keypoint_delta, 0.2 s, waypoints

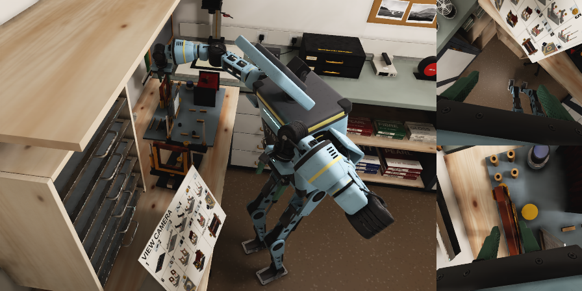R -277 1020 1650, 3 97 25, 99 0 -14, 36. L 191 822 711, -24 97 -10, -37 0 93, 110. Base. Camera 1175, 2 68 73, 100 -3 0

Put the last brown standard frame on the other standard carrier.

R500500500536500495464500505 L500500500 B500500500
